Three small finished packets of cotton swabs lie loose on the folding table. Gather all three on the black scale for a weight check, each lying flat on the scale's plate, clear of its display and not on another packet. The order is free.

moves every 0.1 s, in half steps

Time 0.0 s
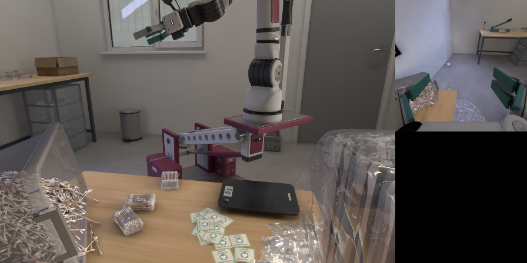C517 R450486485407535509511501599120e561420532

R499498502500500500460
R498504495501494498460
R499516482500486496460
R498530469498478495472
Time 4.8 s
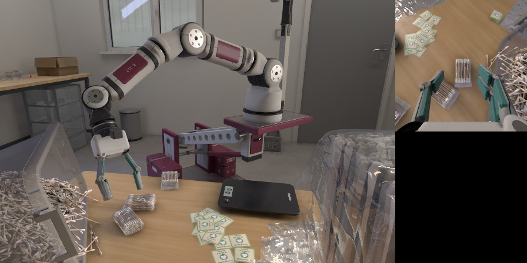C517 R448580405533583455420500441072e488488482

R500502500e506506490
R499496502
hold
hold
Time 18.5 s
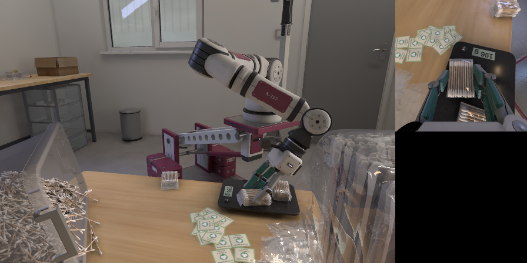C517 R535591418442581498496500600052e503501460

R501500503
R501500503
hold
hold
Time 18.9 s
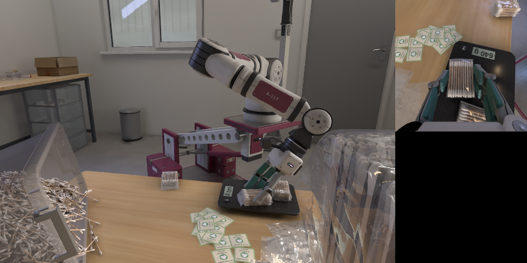C517 R536591418442581498496500600052e504501460

R499498502500500500519
hold
R499496502
R499490502
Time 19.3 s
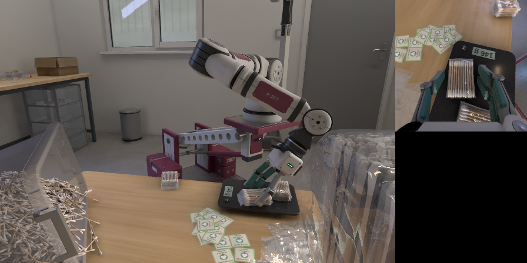C517 R536591418442581498496500600071e504501460

R499474502498498499500
R496456505e489476515
R485448511501490498500e477468529
R472450521501478498500e466458546
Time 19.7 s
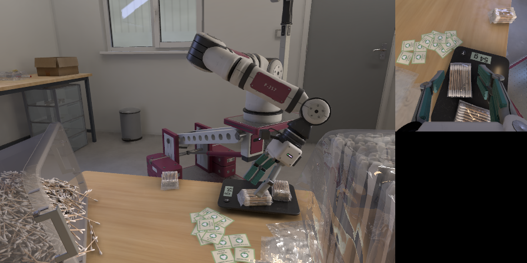C517 R535585419442582496494500600071e501496463

R460460529501470498500e455456561
R452474532501466498500e448462572
R451486534501466498500e449472574
R451492534501466498500e449478581
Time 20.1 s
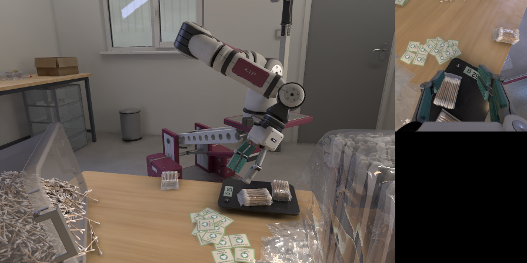C517 R526578425446582484471500596071e490488478

R449496533502464496500e450478590
R451498534502464496500e454480594
R452498536501466498500e460480596
R452500536501466498500e464484602
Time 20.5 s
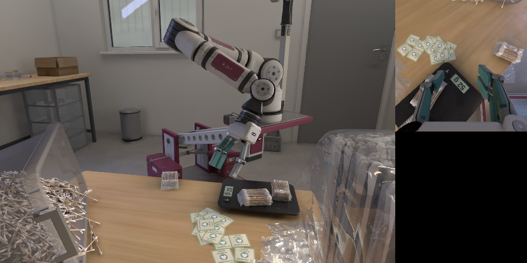C517 R514578433455584469443500582071e481483498

R450500536502464496500e470486609
R451500534502464496500e476484609
R450500536501464498500e486482607
R450500536501464498500e493482605
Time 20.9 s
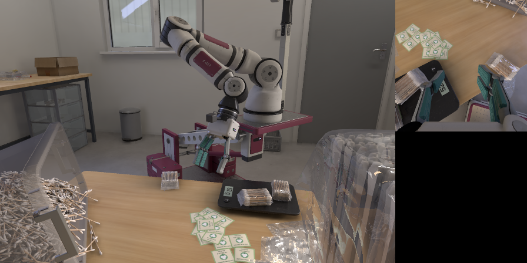C517 R503579440466585460423500564071e476480522

R450498536503464499500e503478597
R450500538503464497500e511472589
R450500536503464497500e519468575
R450500536503464499500e524460556
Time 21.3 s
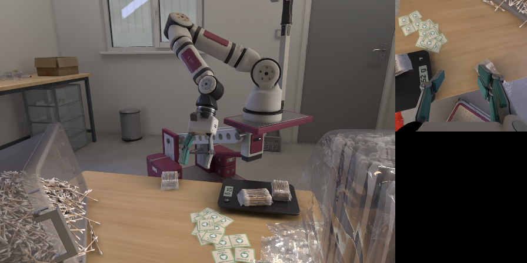C517 R492580448480587454408500540071e478474541

R453502535503464499500
R455502535503466499500
R462500528501472498500
R472500521501478498500
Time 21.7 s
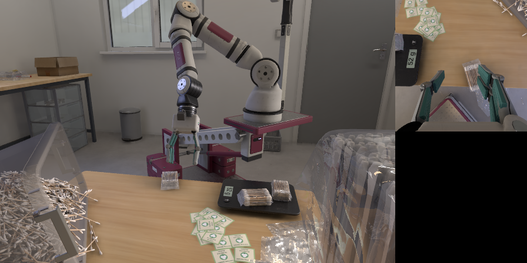C517 R482581455492587452401500516071e485462543

R478502517503482499500
R475500518502482501500
R470496520501480503500e555448395
R467496521502478501500e536476424
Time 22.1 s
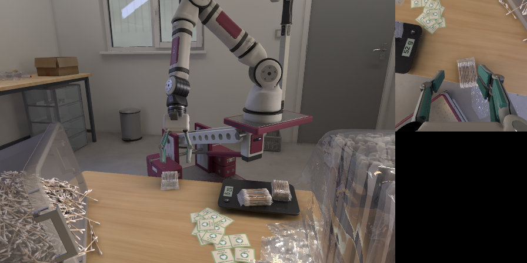C517 R476581458499588452400500502071e495450525

R474504522503480499500e514496456
R482506516502486501500e501504477
R491502511502492501500e498504488
R495500507e498502495
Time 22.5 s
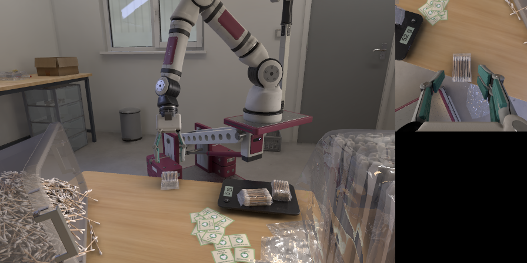C517 R472582462505588453400500490071e497450519

hold
hold
hold
hold
R501514492
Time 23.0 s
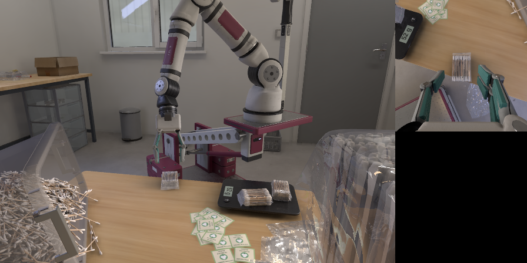C517 R472583461505588453400500490071e497450518

R501532483
R499542482
R499542487
R502536490
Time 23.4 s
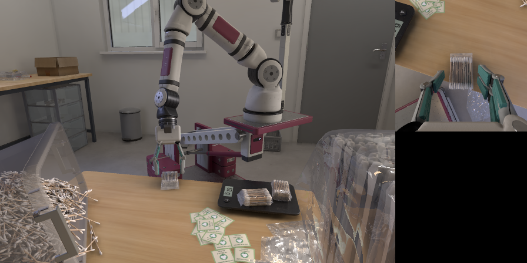C517 R472593458505588454401501490071e489458518

R500522494
R499508497
R500500500
hold
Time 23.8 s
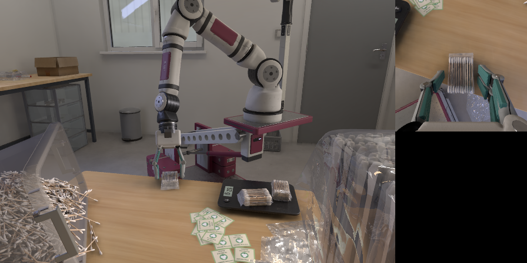C517 R472595457505588453400500490071e487461519

hold
R501496503500502500466
hold
hold
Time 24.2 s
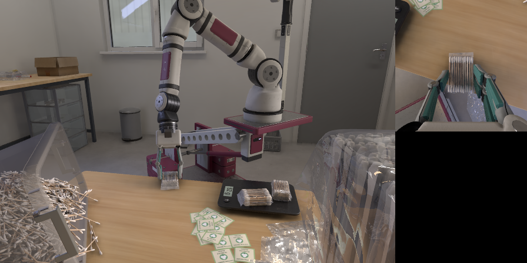C517 R472595457504588454400500491052e486461519

hold
R500494500
R507478499
R519460495
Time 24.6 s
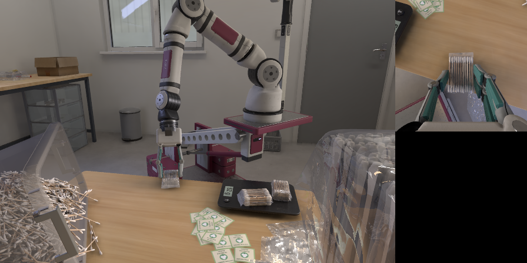C517 R473592457504588453400500491052e488460519

R544452488
R568456483
R579470481500502500500
R586480480e465530579
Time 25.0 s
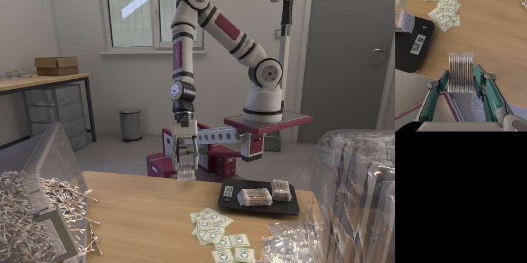C517 R488585453503589454400500492052e492454523

R590484477499502497500e451554575
R593488474e453560545
R596492473498502499500e457562515
R598494474e462562488
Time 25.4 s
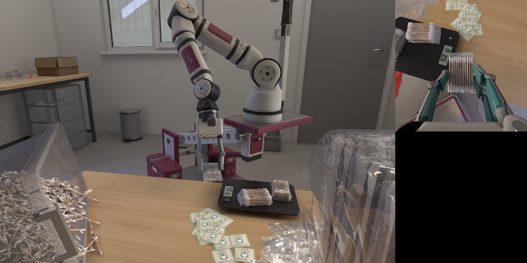C517 R508583447503589454400500493052e482466534

R598500474498502499500e468560463
R598506474e472562443
R590514477e479564431
R573520481500502500500e484562430
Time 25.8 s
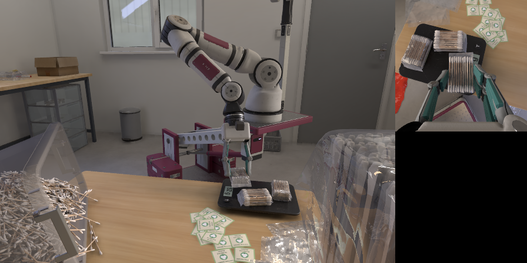C517 R528586441503588453400500495052e476479522

R553524487e486558444
R531524493
R513518499
R506510500
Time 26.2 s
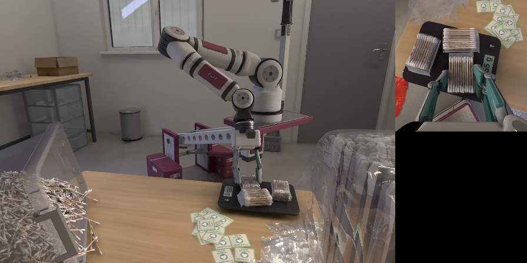C517 R534591440502588453400500495052e474489513

hold
hold
R501502503500500500519
R501500503
